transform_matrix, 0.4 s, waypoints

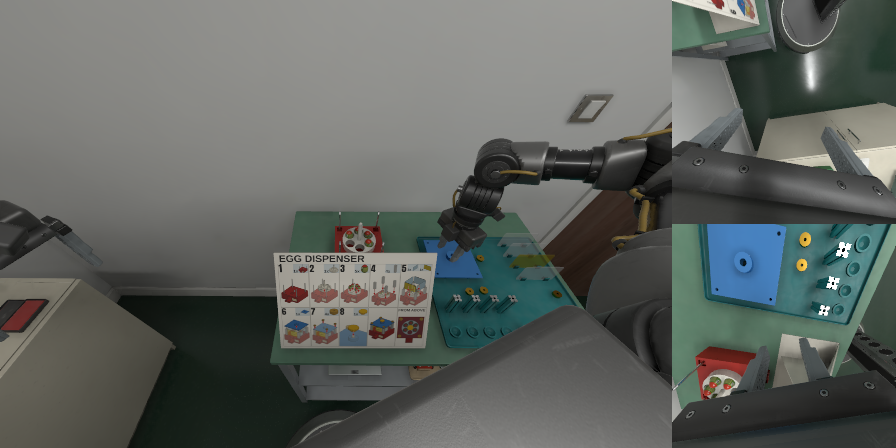R 395 -485 214, 0 0 -100, -100 -1 0, 42. L 430 280 460, 0 0 -100, -71 71 0, 110. Base. Camera 124 -30 775, 63 -26 -73, -38 -93 0
right matrix: 0.013 -1.000 0.004 0.395 -1.000 -0.013 0.001 -0.485 -0.001 -0.004 -1.000 0.214; gripper: 0.042
left matrix: -0.706 -0.708 -0.003 0.430 -0.708 0.706 0.001 0.280 0.001 0.003 -1.000 0.460; gripper: 0.110
base: 0.000 0.000 0.000

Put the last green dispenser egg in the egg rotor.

right matrix: 0.133 -0.991 -0.003 0.280 -0.991 -0.133 -0.002 -0.571 0.001 0.003 -1.000 0.166
left matrix: -0.707 -0.708 -0.002 0.430 -0.708 0.707 0.002 0.280 0.000 0.003 -1.000 0.461
